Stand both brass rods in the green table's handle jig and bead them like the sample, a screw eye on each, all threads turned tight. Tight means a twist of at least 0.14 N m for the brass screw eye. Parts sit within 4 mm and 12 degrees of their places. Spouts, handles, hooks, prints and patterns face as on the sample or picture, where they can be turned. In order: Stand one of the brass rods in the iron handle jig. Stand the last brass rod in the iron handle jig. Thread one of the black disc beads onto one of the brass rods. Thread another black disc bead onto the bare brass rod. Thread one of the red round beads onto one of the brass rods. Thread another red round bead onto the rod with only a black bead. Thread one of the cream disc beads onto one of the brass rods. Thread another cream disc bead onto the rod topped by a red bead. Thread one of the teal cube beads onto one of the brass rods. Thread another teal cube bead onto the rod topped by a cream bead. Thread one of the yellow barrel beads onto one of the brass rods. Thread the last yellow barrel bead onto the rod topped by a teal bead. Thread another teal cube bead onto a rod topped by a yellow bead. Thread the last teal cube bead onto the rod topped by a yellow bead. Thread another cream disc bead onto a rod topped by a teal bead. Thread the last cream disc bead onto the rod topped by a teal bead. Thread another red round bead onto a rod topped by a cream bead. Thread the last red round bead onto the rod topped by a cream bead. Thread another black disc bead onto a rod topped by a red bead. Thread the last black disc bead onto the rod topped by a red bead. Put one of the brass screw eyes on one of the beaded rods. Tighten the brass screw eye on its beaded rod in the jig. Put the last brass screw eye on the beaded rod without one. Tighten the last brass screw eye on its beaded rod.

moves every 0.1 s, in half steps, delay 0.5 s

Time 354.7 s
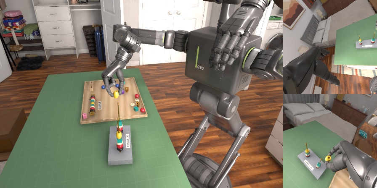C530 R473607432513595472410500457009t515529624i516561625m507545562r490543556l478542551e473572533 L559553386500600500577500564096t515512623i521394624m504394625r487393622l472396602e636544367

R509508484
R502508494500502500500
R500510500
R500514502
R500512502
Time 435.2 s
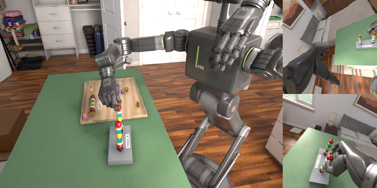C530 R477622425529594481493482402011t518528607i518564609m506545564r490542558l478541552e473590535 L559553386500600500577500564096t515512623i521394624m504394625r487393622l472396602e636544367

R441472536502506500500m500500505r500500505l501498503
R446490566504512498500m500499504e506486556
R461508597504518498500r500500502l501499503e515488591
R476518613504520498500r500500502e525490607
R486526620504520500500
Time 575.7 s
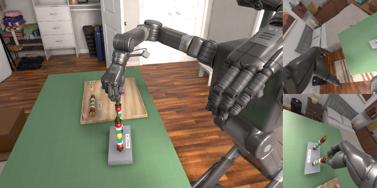C530 R476609426500600500453500412000t515539624i524553625m507555625r490540561l479540555e514564520 L546553333500600500590500543096t515512623i521394624m504394625r487393622l472396602e616543294

R498496500500616500500r499501499l500501499e463452397
R500498500500606500500
R500498500502584500500
R502498502502548500500m498487494r500501499
hold
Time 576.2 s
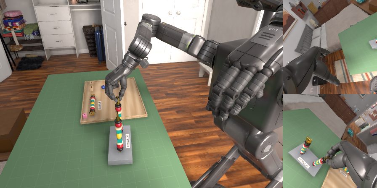C530 R476609426501600500403500476000t515539624i524553625m507555625r491540558l479541552e510556513 L546553333500600500590500543096t515512623i521394624m504394625r487393622l472396602e616543294

hold
R500498502
hold
hold
hold
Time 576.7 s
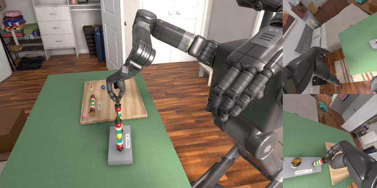C530 R476609426499600500409500541000t515539624i524553625m506554626r490542556l478542551e504549494 L546553332500600500590500543096t515512623i521394624m504394625r487393622l472396602e616543294

R502498500500498500500t501515495i498493498m500492496r500501500
R502498502500496500500t500503499i500498499m500498499r500501500
R500498502500490500500t500499500i500501500m500501500r500499500
R500496502500480500500t500499500i500501500m499502500r500499500
R500496502500454500500t500499500i500502500m500502500e513508542
R502498500500428500500t500498500i500502500m500502500
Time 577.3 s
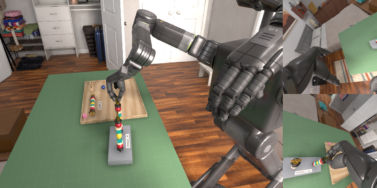C530 R476609426500600500409500541000t515539624i523554625m506554626r490542556l478542551e504549493 L546553332500600500590500543096t515512623i521394624m504394625r487393622l472396602e616543294

R502500502498402500500t500494500i500507500m500508500r500499502l500499501
R502500502498388498500t500487499i501514499m500512499l500498504e539538597
R500498504500386500500t500488500i500514500m500513500r500499506l500499503
R500496502500392500500i500508500m500508500l501499505
R500498500498398500500t500497500r500500503
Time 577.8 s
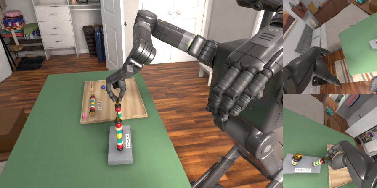C530 R476609425500600500402500521006t515536625i524556625m506556626r490541556l478542551e505550497 L546553332500600500590500543096t515512623i521394624m504394625r487393622l472396602e616543294

R500500498498402500500r500500502l501499504
R500500500498404500500r500500502l500500502
R500500500500406500500r500500502l500500502
R500498500500406500500r500500502
R502500500500402500500
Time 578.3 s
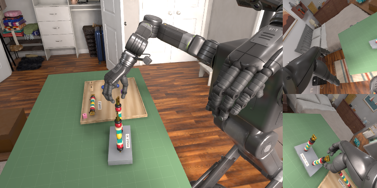C530 R476609426500600501421501438034t515522625i524571625m506571626r490540562l479540556e512558517 L546553333500600500590500543096t515512623i521394624m504394625r487393622l472396602e616543294

R502500500500392500500
R502500500500384500500e456506431
R502498500498378500500
R500498500500378500500
R500498500500378500500e457498393
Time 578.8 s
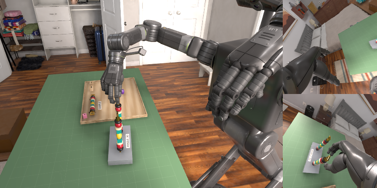C530 R476609426500600501488501401034t515522624i524571625m506571625r490540565l479539560e512564519 L546553333500600500590500543096t515512623i521394624m504394625r487393622l472396602e616543294

R502498500500394500500
R502498500500436500500
hold
hold
hold
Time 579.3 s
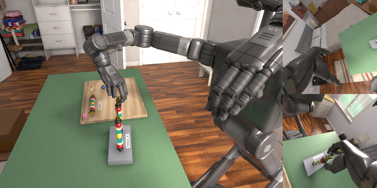C530 R476609426500600500575500434034t515522624i524571625m506571625r490540566l479539560e502567502 L545553333500600500590500543096t515512623i521394624m504394625r487393622l472396602e616543294

hold
hold
R502498500500496500500t500504500i500497500m500495500
R502498500500492500500t500505500i500496500
R502498500500492500500m500495500
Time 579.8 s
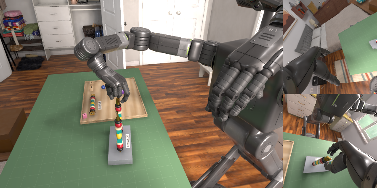C530 R476609426500600500594500467034t515522624i524571625m506571625r490540566l479539560e498567490 L545553332500600500590500543096t515512623i521394624m504394625r487393622l472396602e616543294

Rt500504500i500496500m500494500
Rt500504500i500496500m500495500
Rt499504500m500494499
Rt499504500i500496500m500494499
R502498502500502500500t500504500i500496500m500495500
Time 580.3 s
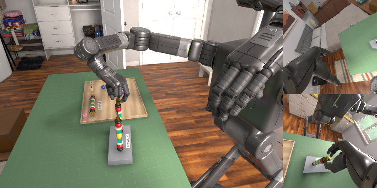C530 R476609426500600500595500470027t515526624i524568625m506567626r490540566l479539560e498567489 L545553332500600500590500543096t515512623i521394624m504394625r487393622l472396602e616543294

R502500502500514500500t500504500i500496500m500496500
R502500502500532500500t500504500i500496500m500496500
R500500502500562500500t500504500i500496500m500495500
R500498502500588500500t500504500i500496500m500495500e529496581
R502498502500604500500t500499500i500496500m500501500
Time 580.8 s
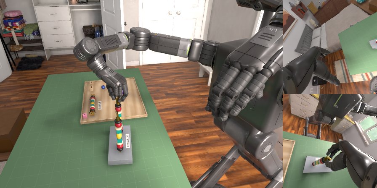C530 R476609426500600500596500471014t515532624i524562625m506558625r490540566l479539560e498567489 L545553332500600500590500543096t515512623i521394624m504394625r487393622l472396602e616543294

R502498502500608500500i500496500
R502500500500608500500t500500499i500495500
R500498500498608502500t501506499i499499500m500496499e546490575
R502498500498604502500t502515496i498497498m499492497r500501498l500500498
R502496500498602500500t503522492i498494496m499488494r500500497
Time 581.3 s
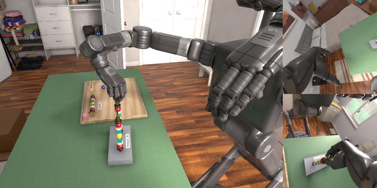C530 R476609426500600500573500432005t515535625i524556625m506553626r490540566l479539560e500567498 L545553332500600500590500543096t515512623i521394624m504394625r487393622l472396602e616543294

R502498498498598500500t502522491i498491495m499488493l501500497
R500496498498596500500i498490496m499488494r500500497
R500496498500594500500r500500497l501501497e506474500
R498496500500598500500r500500497
R498498500500600500500r500500497l500500498
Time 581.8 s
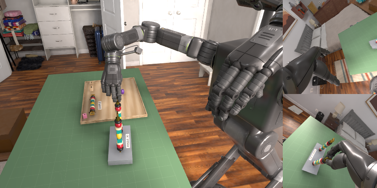C530 R476609426500600501494501400001t515537624i523553625m506554626r490541565l479539559e511565516 L546553333500600500590500543096t515512623i521394624m504394625r487393622l472396602e616543294

R498498500500604500500l500500498
R498498500500606500500r500501497l500500498e466458429
R498496498500608500500
R498496498500606500500t501520492l500501498e465456405
R500498500502598500500r499501499
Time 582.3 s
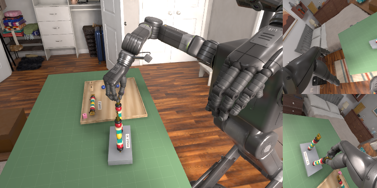C530 R476609426500600500424500435000t515538624i523553625m505553625r491540560l479540555e514561519 L546553333500600500590500543096t515512623i521394624m504394625r487393622l472396602e616543294

R502498502502580500500
R502498502502546500500
Rr500502499l500501500
hold
hold
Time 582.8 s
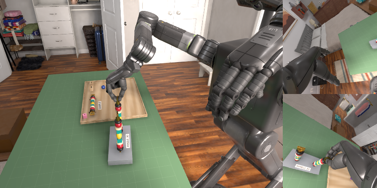C530 R476609426500600499401500515000t515538624i523553625m505553625r491541557l479541552e506552503 L546553333500600500590500543096t515512623i521394624m504394625r487393622l472396602e616543294

hold
hold
R500498500500498500500t500513495i499493497m500493496
R500498500500496500500t500503499i500498499m500498499
R502498502500490500500t500499500i500501500m500501500
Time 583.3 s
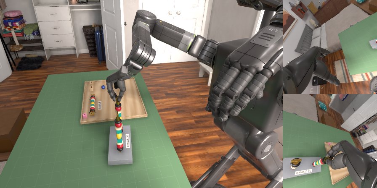C530 R476609426499600500409499542000t515538624i523553625m505553625r490543556l478542551e503550493 L546553332500600500590500543096t515512623i521394624m504394625r487393622l472396602e616543294

R502498502500480498500t500499500i500502500m500502500
R500498502498454498500t500499500i500502500m500502500e515506544
R500498500498428500500t500498500i500502500m500502500
R502498502500402500500t500494500i500508500m500508500r500499502l500499501
R502498502500390500500t500487500i501515500m500513500r500496504l500500503
R500498502500386500500t500488500i500514500m501513500r500499505l500499504e539542589
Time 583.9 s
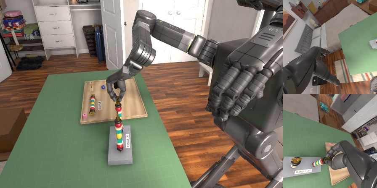C530 R476609426500600500407500538004t515536624i524554625m505555626r490543556l478542551e503550494 L546553332500600500590500543096t515512623i521394624m504394625r487393622l472396602e616543294

R500498502498390500500t500493500r500499503
R500498502498394500500r500501504l501497504
R500498500498402500500l501498503
R500500500498406500500r500501503l501499503
R500500500498404500500t500501500r500500502
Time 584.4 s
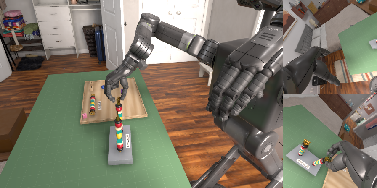C530 R476609425501600501405501470025t515526624i524567625m505566626r490541559l478541553e509555510 L546553333500600500590500543096t515512623i521394624m504394625r487393622l472396602e616543294

R500500500498402500500
R500498500500398500500r500499501l500500501
R502498500500392500500
R502498500500384500500r500499501e454504427
R502500498500380500500
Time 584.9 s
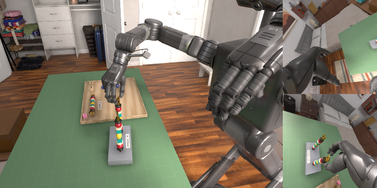C530 R476609426500600500459501409035t515522624i524572625m506571626r490542564l479539558e514563520 L546553333500600500590500543096t515512623i521394624m504394625r487393622l472396602e616543294

R502498498500376500500
R502500500500378500500e459500395
R502498502500402500500
R502498502500446500500
hold
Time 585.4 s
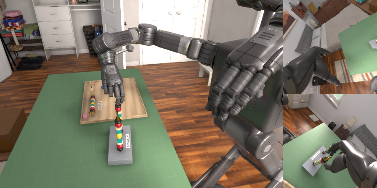C530 R476609426500600501545500410034t515523624i524572625m506571626r490540566l479539560e507567511 L546553333500600500590500543096t515512623i521394624m504394625r487393622l472396602e616543294

hold
hold
hold
R500498500
R500498500500496500500t500505500i500496501m500495500
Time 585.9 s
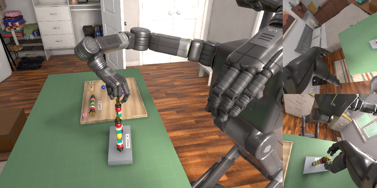C530 R476609425501600500593499464034t515523624i524572625m506571626r490540566l479539560e498567491 L545553332500600500590500543096t515512623i521394624m504394625r487393622l472396602e616543294

R500498500500492500500
R502500500500492500500t500505500i500495500m501494500
Rt500504500i500493500m501494500
R502498502500498502500t500504500i500494500m500494500
Rt500504500i500494500m500494500
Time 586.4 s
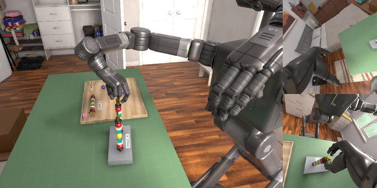C530 R476609426500600500593500464033t515523624i524572625m506571626r490540566l479539560e498567490 L545553332500600500590500543096t515512623i521394624m504394625r487393622l472396602e616543294

Rt500504500i500493500m500494500
Rt500504500i500494500m500494500
R500500502500508500500t500504500i500493500m500494500
R500500500500520500500t500505500i500493499m500494499
R500500500500546500500t500505500
